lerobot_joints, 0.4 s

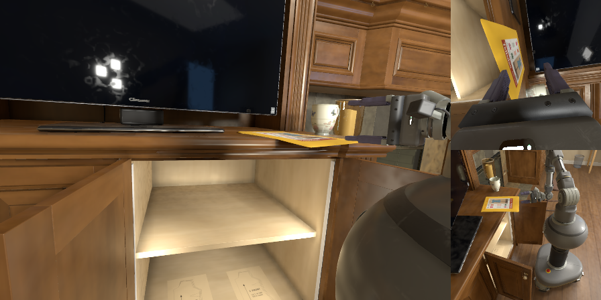R joints 63 52 4 141 -80 -86 77, 382 -151 857, 93 37 -4, 4 1 100, 70. Torso joints 19. Camera -19 269 851, 95 -26 -15, -25 -97 4
{"j1.pos": 62.6, "j2.pos": 51.6, "j3.pos": 4.4, "j4.pos": 140.8, "j5.pos": -80.3, "j6.pos": -86.4, "j7.pos": 77.3, "grip.pos": 75, "t1.pos": 19.1}

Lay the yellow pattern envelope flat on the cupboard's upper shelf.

{"j1.pos": 62.6, "j2.pos": 57.6, "j3.pos": 5.1, "j4.pos": 139.9, "j5.pos": -76.6, "j6.pos": -87.5, "j7.pos": 72.1, "grip.pos": 75, "t1.pos": 19.1}
